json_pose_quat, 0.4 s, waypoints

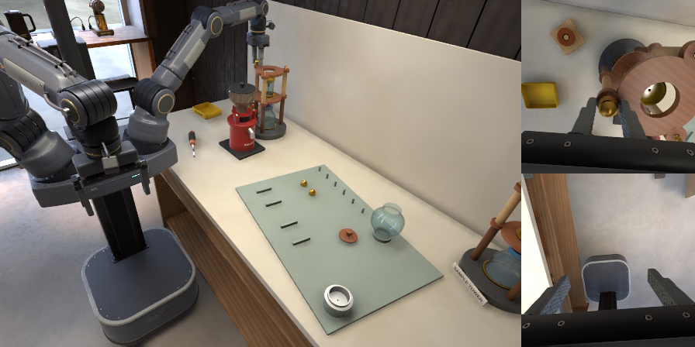R 510 -57 318, 0 0 -100, 0 -100 0, 110. L -82 759 330, 4 0 -100, 100 4 4, 33. Base. Camera 1094 -131 781, -62 50 -60, 60 80 4
{"right": {"position": [0.510, -0.057, 0.318], "rotation": [0.001, 1.000, 0.000, -0.001], "gripper": 0.110}, "left": {"position": [-0.082, 0.759, 0.330], "rotation": [0.015, 0.693, 0.720, 0.012], "gripper": 0.033}, "base": [0.000, 0.000, 0.000]}

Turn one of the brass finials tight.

{"left": {"position": [-0.082, 0.759, 0.331], "rotation": [0.018, 0.328, 0.945, 0.004]}}
